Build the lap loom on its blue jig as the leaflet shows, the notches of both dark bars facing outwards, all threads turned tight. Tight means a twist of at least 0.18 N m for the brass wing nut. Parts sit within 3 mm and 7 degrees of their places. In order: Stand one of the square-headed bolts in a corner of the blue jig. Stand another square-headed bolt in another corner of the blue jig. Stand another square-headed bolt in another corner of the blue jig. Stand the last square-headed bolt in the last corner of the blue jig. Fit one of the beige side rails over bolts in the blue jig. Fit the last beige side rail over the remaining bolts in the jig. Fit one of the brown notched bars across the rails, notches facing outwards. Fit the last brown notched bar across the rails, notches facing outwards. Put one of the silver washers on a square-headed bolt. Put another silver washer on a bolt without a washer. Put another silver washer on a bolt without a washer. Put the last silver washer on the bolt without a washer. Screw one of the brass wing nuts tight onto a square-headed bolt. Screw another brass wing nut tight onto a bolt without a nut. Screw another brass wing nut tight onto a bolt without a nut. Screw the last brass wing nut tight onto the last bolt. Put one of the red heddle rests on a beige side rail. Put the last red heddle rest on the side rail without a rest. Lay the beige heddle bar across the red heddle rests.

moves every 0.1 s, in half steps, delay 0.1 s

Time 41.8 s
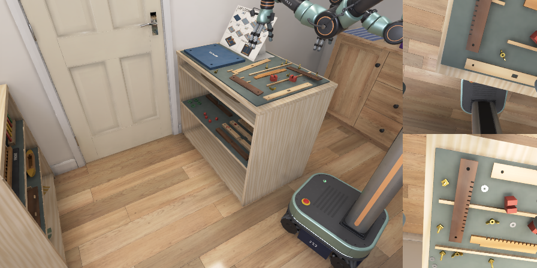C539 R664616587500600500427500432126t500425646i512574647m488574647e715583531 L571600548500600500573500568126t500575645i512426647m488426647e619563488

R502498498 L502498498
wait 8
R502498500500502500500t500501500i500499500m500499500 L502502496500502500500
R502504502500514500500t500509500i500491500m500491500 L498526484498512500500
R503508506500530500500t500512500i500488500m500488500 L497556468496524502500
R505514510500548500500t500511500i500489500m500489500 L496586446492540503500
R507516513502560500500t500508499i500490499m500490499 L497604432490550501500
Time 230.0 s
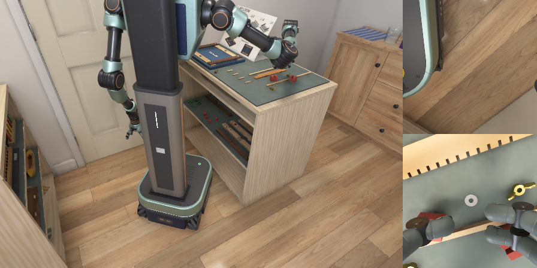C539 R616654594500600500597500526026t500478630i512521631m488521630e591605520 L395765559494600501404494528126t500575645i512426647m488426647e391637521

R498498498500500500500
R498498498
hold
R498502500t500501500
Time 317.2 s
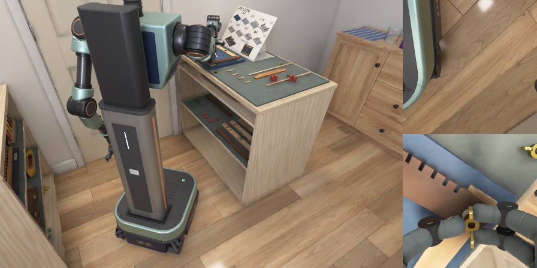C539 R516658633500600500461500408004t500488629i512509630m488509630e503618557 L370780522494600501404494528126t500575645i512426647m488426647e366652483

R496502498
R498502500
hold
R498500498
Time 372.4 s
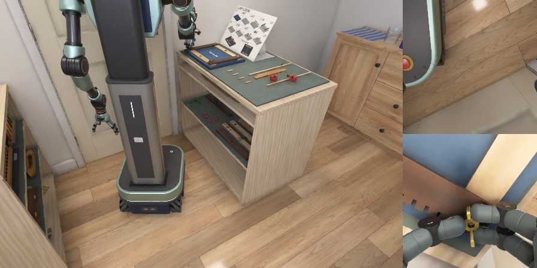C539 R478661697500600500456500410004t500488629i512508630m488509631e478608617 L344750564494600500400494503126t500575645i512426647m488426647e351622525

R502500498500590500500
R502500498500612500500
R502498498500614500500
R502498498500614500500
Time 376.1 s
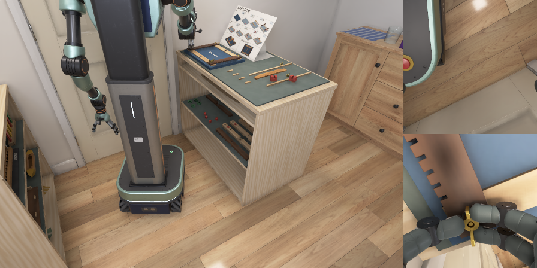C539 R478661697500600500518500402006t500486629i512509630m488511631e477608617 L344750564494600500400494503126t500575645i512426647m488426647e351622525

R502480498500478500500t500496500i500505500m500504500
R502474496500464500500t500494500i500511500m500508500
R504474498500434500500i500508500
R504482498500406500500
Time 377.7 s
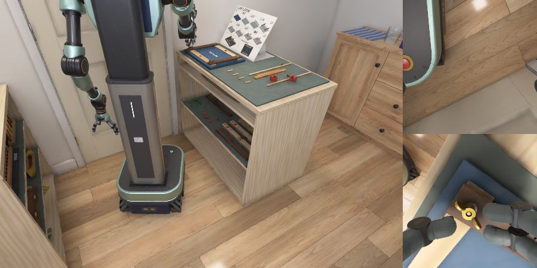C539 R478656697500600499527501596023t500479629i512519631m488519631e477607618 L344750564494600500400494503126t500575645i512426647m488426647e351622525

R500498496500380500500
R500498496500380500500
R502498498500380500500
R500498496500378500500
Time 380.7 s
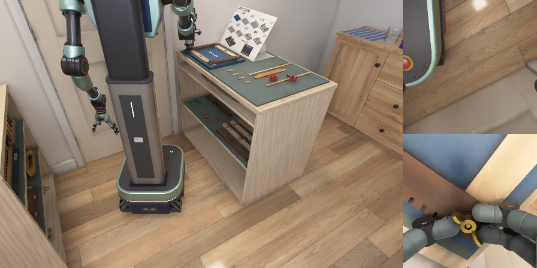C539 R479661696500600500458500409013t500483629i512510631m488515631e478609616 L344750564494600500400494503126t500575645i512426647m488426647e351622525

R498498500500610500500t500502499i500500499m500498499
R498498500500612500500t500504499i500500499m500497499
R498498500500610500500
R500498500500608500500m500496499
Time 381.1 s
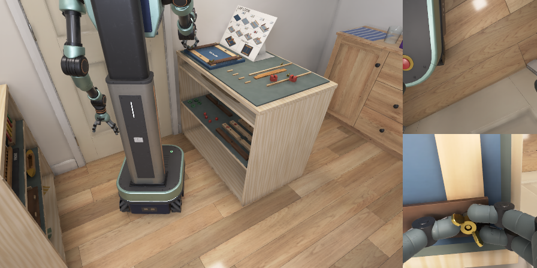C539 R478661696500600500407500464011t500483629i512507630m488516631e477608617 L344750564494600500400494503126t500575645i512426647m488426647e351622525

R500498500500610500500t500503499i500499500
R500498500500610498500
R500498500500610498500m500496498
R500498500500610500500
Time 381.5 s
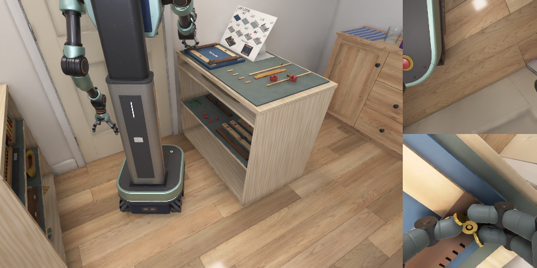C539 R478661696500600499408500538009t500485629i512506630m488515631e477608617 L344750564494600500400494503126t500575645i512426647m488426647e351622525

R502498500502610500500
R502498500500610500500
R502498500500610500500
R502498500500608500500
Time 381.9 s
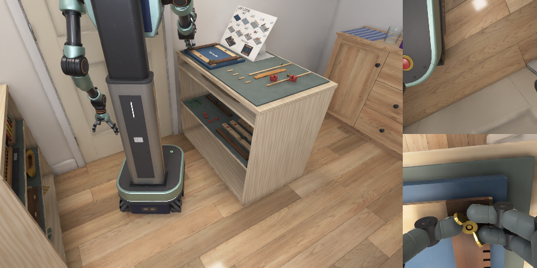C539 R478661696500600499461501592008t500485629i512506630m488515631e477608617 L344750564494600500400494503126t500575645i512426647m488426647e351622525

R502498500500612500500
R502498500500612500500
R502498500502610500500
R502498498502610500500
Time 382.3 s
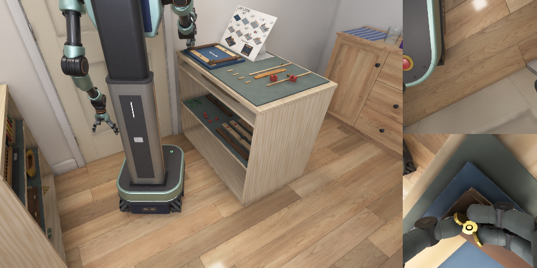C539 R478661697500600499536501593008t500485629i512506630m488515631e477607618 L344750564494600500400494503126t500575645i512426647m488426647e351622525

R502498498500610500500
R502498496500612500500
R502498496500610500500
R502498496500608500500
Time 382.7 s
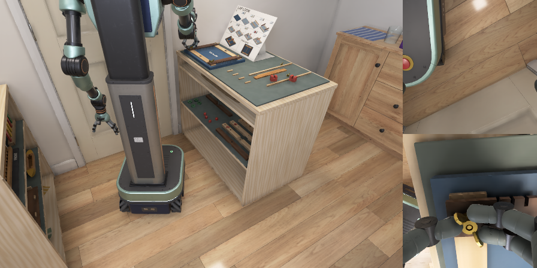C539 R479661697500600500591500541008t500485629i512506630m488515631e478608617 L344750564494600500400494503126t500575645i512426647m488426647e351622525

R502498496500612500500
R502498496500612500500
R502498496500612500500
R500498496500608500500
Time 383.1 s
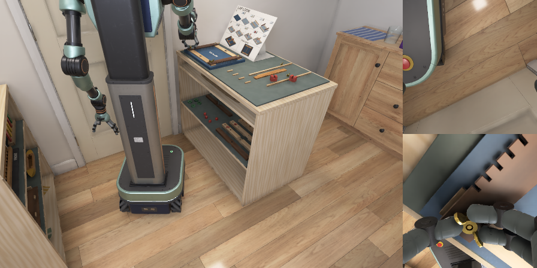C539 R479661697500600500594500466008t500485629i512506630m488515631e478608617 L344750564494600500400494503126t500575645i512426647m488426647e351622525

R500498496500608500500
R498498496500612500500
R498498496500604500500
R498498498500568500500
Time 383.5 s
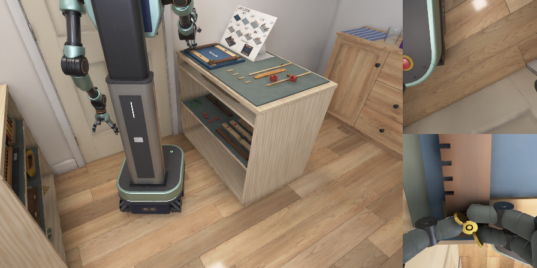C539 R479661696500600500544500410008t500485629i512506630m488515631e478608617 L344750564494600500400494503126t500575645i512426647m488426647e351622525

hold
hold
hold
R500496498502498500500m500498500
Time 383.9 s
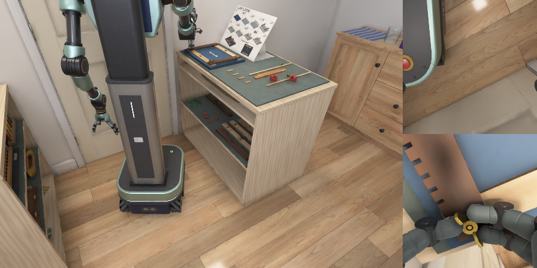C539 R479661696500600500515500401008t500485629i512506630m488515631e478608617 L344750564494600500400494503126t500575645i512426647m488426647e351622525

R500496498500494498500t500499500m500499500
R500492498500490498500t500498500i500502500m500501500
R498488498500486500500t500497500i500503500m500503500
R500478498500480500500t500496500i500505500m500505500
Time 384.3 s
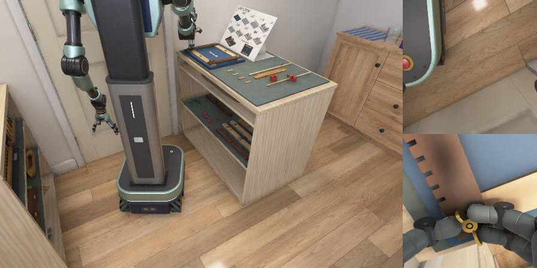C539 R479661696501600500520500402010t500484629i512507630m488516631e478608617 L344750564494600500400494503126t500575645i512426647m488426647e351622525

R500470496500466500500t500495500i500511500m500506499
R500472498500434500500t500497500i500511501m500503500
R500482498500406500500m500501500
R502490500500388500500m500499500
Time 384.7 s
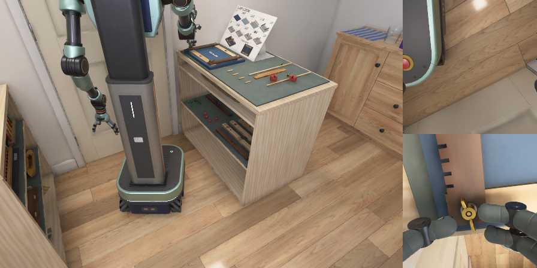C539 R479656696500600500552500415022t500479629i512517630m488521631e478608617 L344750564494600500400494503126t500575645i512426647m488426647e351622525

R502494500500386500500
R502498498500384500500
R500498498500384500500
R500498498500382500500
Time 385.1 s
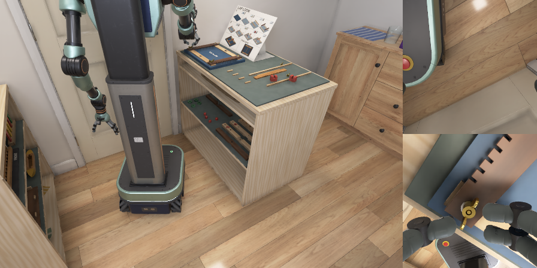C539 R479655696500600500598500478023t500479629i512519631m488520631e478608617 L344750564494600500400494503126t500575645i512426647m488426647e351622525

R500498500500384500500
R500498500500386502500
R500498500500386502500
R500498498500384500500
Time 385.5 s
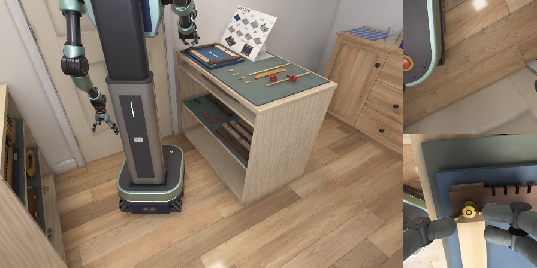C539 R479655696499600500583500556023t500479629i512519631m488520631e478608617 L344750564494600500400494503126t500575645i512426647m488426647e351622525

R498498498500384500500
R498498498500384500500
R498498498500384500500
R500498498500384500500
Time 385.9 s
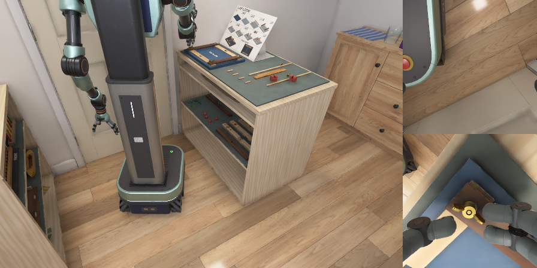C539 R479655696500600500515500599023t500479629i512519631m488520631e478607618 L344750564494600500400494503126t500575645i512426647m488426647e351622525

R500500498500388500500
R500508498500404500500
R500520498500424500500
R500524498500458500500
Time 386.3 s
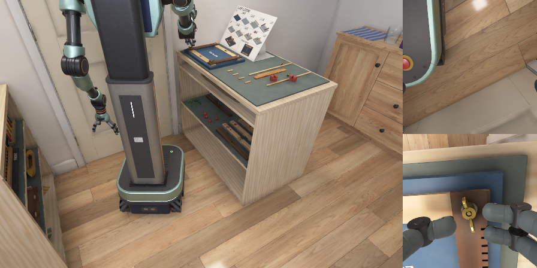C539 R478657696500600499446501584023t500479629i512519631m488520631e478607618 L344750564494600500400494503126t500575645i512426647m488426647e351622525

R500520498500480500500
R500512498
R500506498
hold
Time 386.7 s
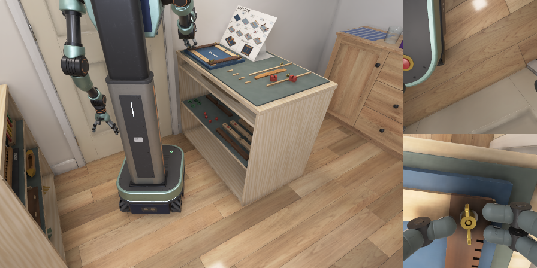C539 R478661696500600499435501576023t500479629i512519631m488520631e477608617 L344750564494600500400494503126t500575645i512426647m488426647e351622525

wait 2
Rt500506500i500495500m500495500
R500498498500502500500
R500498498500506500500i500495500m500495500
R500498498500510500500t500503500i500495500m500495500
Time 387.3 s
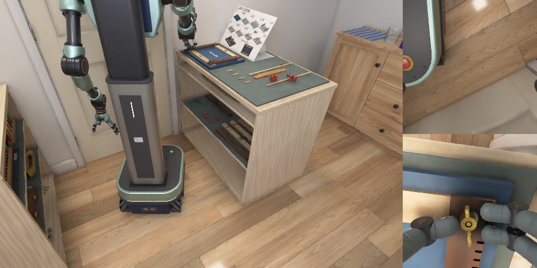C539 R478661696500600499435501576016t500483629i512516631m488517631e477608617 L344750564494600500400494503126t500575645i512426647m488426647e351622525

R500498500500518500500t500497500i500495500m500495500
R502498500502532500500t500497500i500495500m500495500
R502498500502562500500i500495500m500495500
R502498498500592500500i500495500m500495500
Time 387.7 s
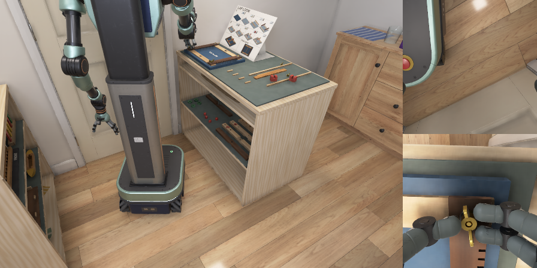C539 R478661697500600499446500584011t500483629i512511631m488511631e477608617 L344750564494600500400494503126t500575645i512426647m488426647e351622525

R500498498500608500500i500495500m500499500
R502500498500610500500t500503499i500499499m500498498
R502500496500612500500t500506498i500499498m500497497
R502498496500614500500t500508496i500498497m500494496
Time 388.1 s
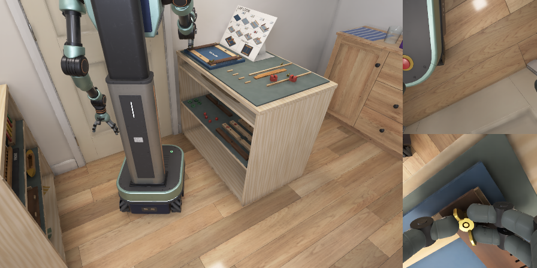C539 R478661697500600500512500599009t500482629i512506631m488510631e478608617 L344750564494600500400494503126t500575645i512426647m488426647e351622525

R502498498500614500500t500506497
R502498498502612500500t500505498m500493497
R502496498502612500500t500503500i500499500m500494498
R502498498500612500500
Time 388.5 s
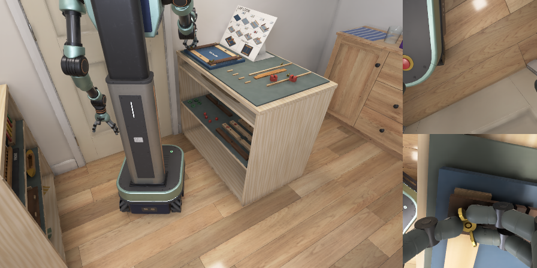C539 R479661697500600500579500561005t500486628i512505628m488510630e478608617 L344750564494600500400494503126t500575645i512426647m488426647e351622525

R500498498500614500500t500503499
R500498496500612500500t500502499i500500501m500495498
R500498496500612500500
R500498496500612500500
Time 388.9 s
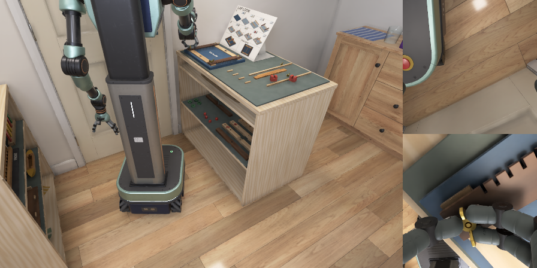C539 R479661696500600500599500487005t500485629i512505629m488509631e478608617 L344750564494600500400494503126t500575645i512426647m488426647e351622525

R500500496500614500500
R500500496500612500500
R500498498500612500500t500503499i500499500
R498498498500606500500
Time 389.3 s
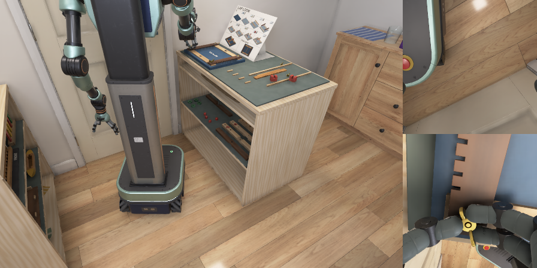C539 R479661696500600500561500421005t500485629i512505629m488509631e478609616 L344750564494600500400494503126t500575645i512426647m488426647e351622525

R498498498500570500500
hold
Ri500499499
Rt500504498m500494497
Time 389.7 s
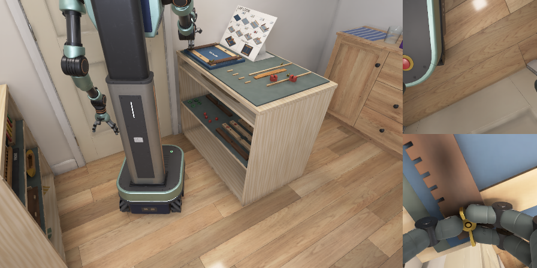C539 R479661696500600500515500401004t500485629i512505630m488509631e478609616 L344750564494600500400494503126t500575645i512426647m488426647e351622525

Rt500503499m500496498
R500498498500498500500t500501499m500498499
R500496498500494500500t500499500i500501500m500501500
R500494498500490498500t500498500i500503500m500502500
R500488498500488498500t500496500i500504500m500504500
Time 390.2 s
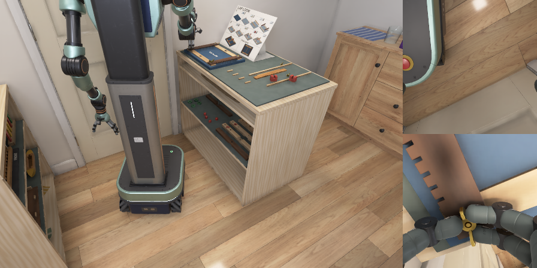C539 R479661696500600500517500401005t500485629i512505629m488509631e478609616 L344750564494600500400494503126t500575645i512426647m488426647e351622525

R500480498500478500500t500495500i500505501m500505500
R500472500500464500500t500494500i500512501m500509500
R500474500500434500500t500498500i500511501m500507499
R500482500500406500500
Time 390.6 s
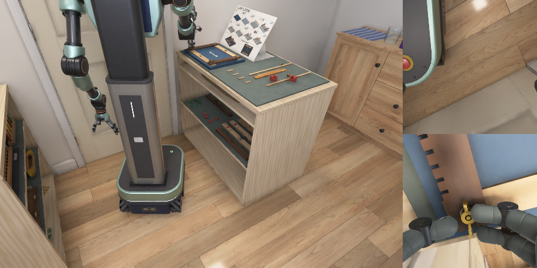C539 R479658696500600500533500405016t500480629i512511630m488515632e477608617 L344750564494600500400494503126t500575645i512426647m488426647e351622525

R502492498500388500500
R502494500500382500500
R502498498500382500500
R500498500500380500500
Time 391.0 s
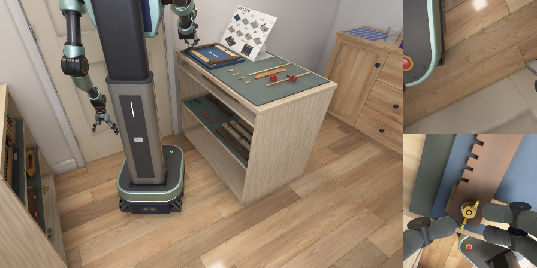C539 R479656696500600500587500451023t500479629i512519631m488519631e478608617 L344750564494600500400494503126t500575645i512426647m488426647e351622525

R500498498500378500500
R500498500500382500500
R500498498500380500500
R500498500500378500500
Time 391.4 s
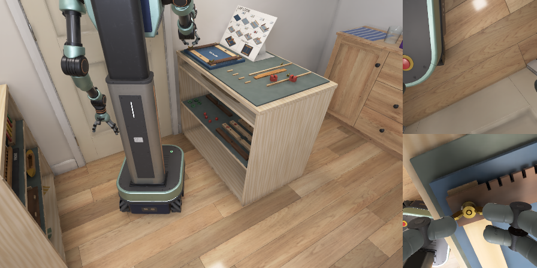C539 R479656696500600500595500532023t500479629i512519631m488519631e478608617 L344750564494600500400494503126t500575645i512426647m488426647e351622525

R500498498500380500500
R500498498500380500500
R498498498500382500500
R498500500500382500500
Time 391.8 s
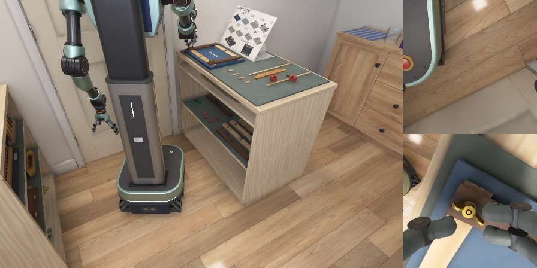C539 R479656696500600500539500592023t500479629i512519631m488519631e478608617 L344750564494600500400494503126t500575645i512426647m488426647e351622525

R498508500500400500500
R500518498500424500500
R500524496500456500500
R500522498500480500500
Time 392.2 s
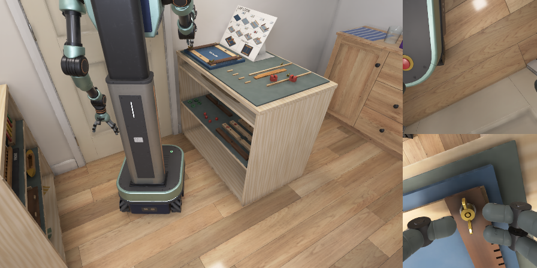C539 R478658697500600500470500595023t500479629i512519631m488519631e478608617 L344750564494600500400494503126t500575645i512426647m488426647e351622525

R500514498
R500506498
hold
hold
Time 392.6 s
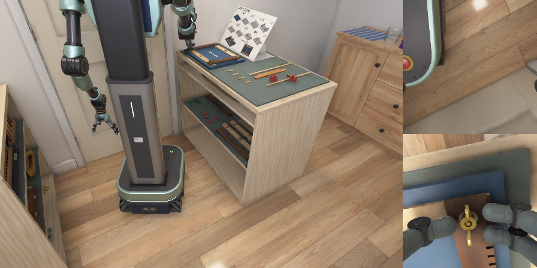C539 R478661697500600500461500592023t500479629i512519631m488519631e477608617 L344750564494600500400494503126t500575645i512426647m488426647e351622525

hold
Rt500506500i500495500m500495500
R502498498500502500500
R502498498500506500500i500495500m500495500
R500498498500510500500t500503500i500495500m500495500
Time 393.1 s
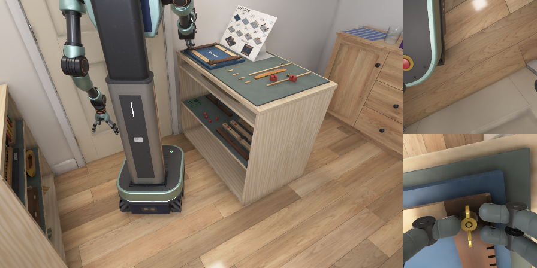C539 R478661696500600500463500593014t500484629i512515631m488516631e477608617 L344750564494600500400494503126t500575645i512426647m488426647e351622525

R500498500500518500500t500498500i500495500m500495500
R500498500500532500500t500497500i500495500m500495500
R500498500500564500500i500495500m500495500
R502498498500594500500i500495500m500495500
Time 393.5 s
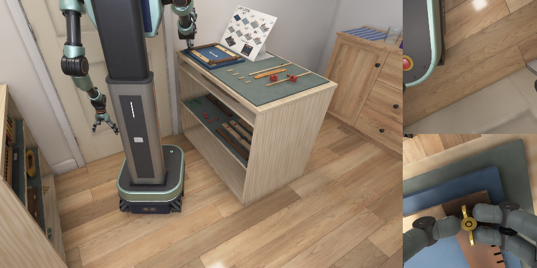C539 R478661697500600500480500598010t500483630i512510631m488510631e477608617 L344750564494600500400494503126t500575645i512426647m488426647e351622525

R502498498500608500500i500495500m500499500
R502498496500616500500t500504499i500500499m500498499
R502498496500616500500t500506497i500499498m500497497
R502498496502614500500t500508496i500498497m500494496
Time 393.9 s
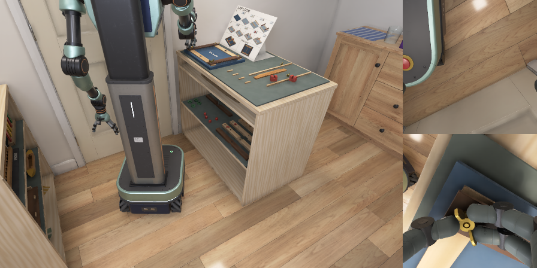C539 R479661697500600500553500585008t500483629i512506630m488510631e478608617 L344750564494600500400494503126t500575645i512426647m488426647e351622525

R500498498502616500500t500506497
R500498498500616500500t500506498i500497499m500493497
R502498498500614500500
R502498496500616500500m500492497
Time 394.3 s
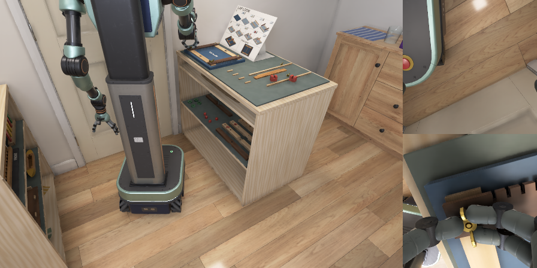C539 R479661696500600500598500521004t500486628i512505628m488509631e478608617 L344750564494600500400494503126t500575645i512426647m488426647e351622525

R502498496500616500500t500506498i500497499
R500498496500616500500m500492496
R500500496500614500500
R500500496500616500500t500505498i500498499m500493496
